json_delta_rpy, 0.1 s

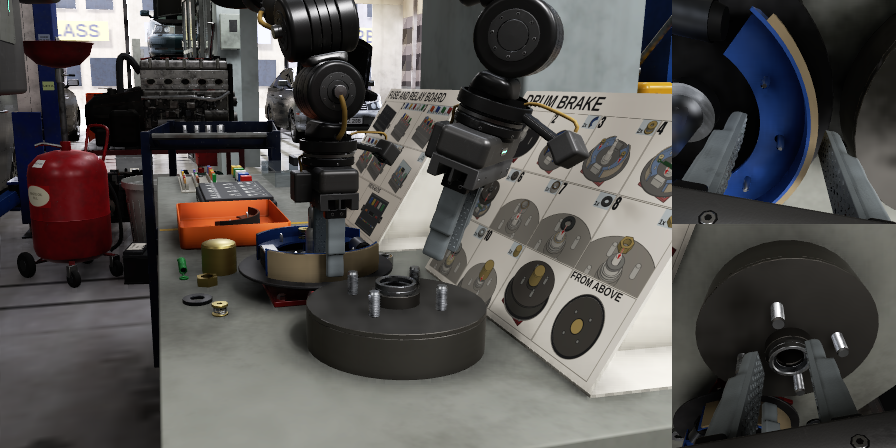R 573 -253 119, -22 22 -95, -72 -70 0, 32. L 500 -72 58, 0 0 -100, -2 -100 0, 54. Camera 290 -846 274, 27 94 -21, 96 -27 0

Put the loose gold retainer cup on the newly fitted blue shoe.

{"left": {"position": {"x": -0.7, "y": 0.1, "z": 13.3}}}
